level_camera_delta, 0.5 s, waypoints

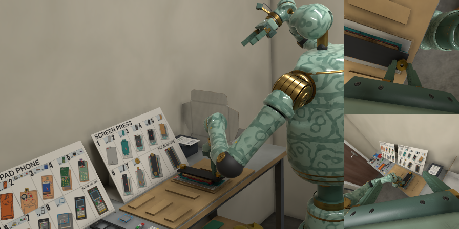R 293 298 1897, -80 56 -21, -14 17 98, 110. L 125 784 1703, 1 100 1, 82 0 -57, 27. Base. Camera 1705, -2 29 96, 100 8 0

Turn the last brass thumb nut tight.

R500500498 L500500500500492500511 B500500500
